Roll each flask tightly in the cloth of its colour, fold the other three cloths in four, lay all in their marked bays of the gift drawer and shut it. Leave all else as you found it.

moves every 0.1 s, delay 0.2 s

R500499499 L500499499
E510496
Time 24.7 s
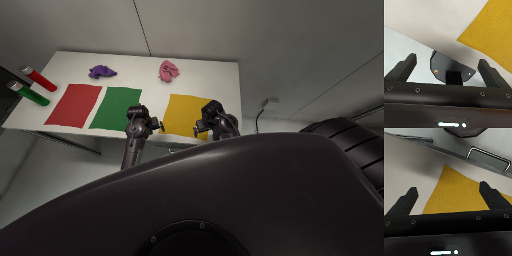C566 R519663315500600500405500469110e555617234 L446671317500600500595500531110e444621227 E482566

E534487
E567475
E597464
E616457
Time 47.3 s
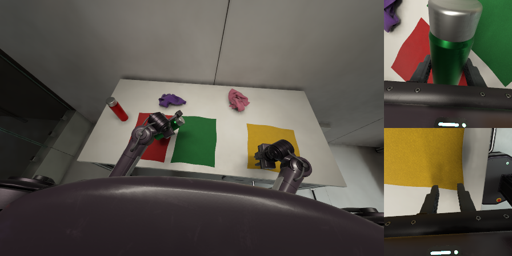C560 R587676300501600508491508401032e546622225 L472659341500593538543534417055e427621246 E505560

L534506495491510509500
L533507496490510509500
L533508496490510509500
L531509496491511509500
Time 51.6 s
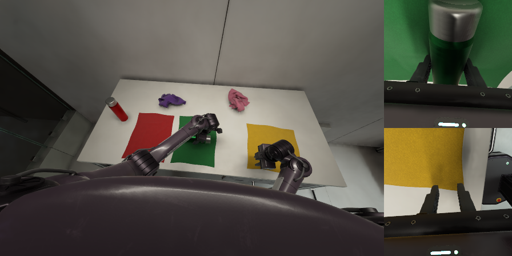C560 R587677300501600508491508401032e546622225 L504684337466594504489500401055e457613277 E505560

hold
hold
L499499499
hold
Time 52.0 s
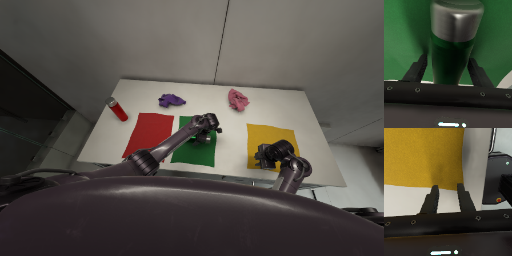C560 R587677300501600508491508401032e546622225 L504684337466594503490500401072e457613277 E505560

hold
L499498499
L499496499
L499492499
L498485499
L499479499500501500500
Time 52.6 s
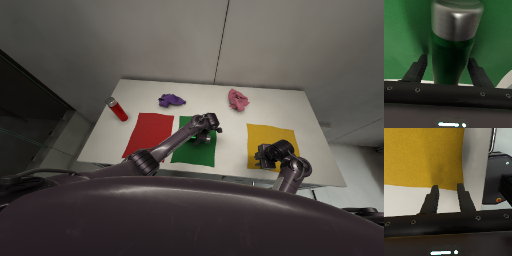C560 R587677300501600508491508401032e546622225 L504683337466594503489500401072e457613277 E505560

L499477499
L499478499
L499484499
L499490499
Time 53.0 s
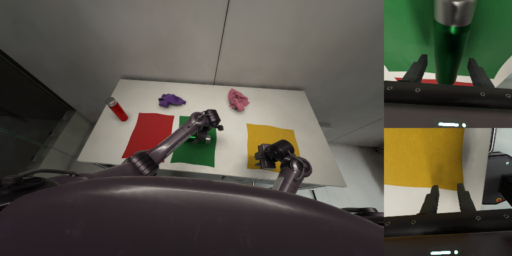C560 R587677300501600508491508401032e546622225 L504674337466594504489500401072e457614275 E505560

L499495499
hold
L499499499
hold
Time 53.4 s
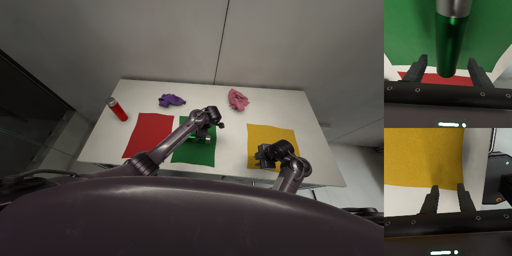C560 R587677300501600508491508401032e546622225 L504671337466594504489500401072e457614275 E505560

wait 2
R495499499 L498499498500500499493
R490498499 L496500496500500498500
R483498500 L492500493500500498500
R475499500499500500500 L490499490500500497500
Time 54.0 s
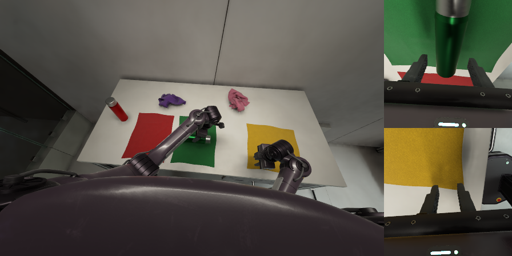C560 R585676300501600508491508401032e545622224 L503671337467594504489500401072e456615273 E505560

R467499500498500500500 L487500486500500496493
R461499501 L485501484500500495493
R458500501499500500500 L485501484500500494493
R457500500498500500500 L485501483499499494493
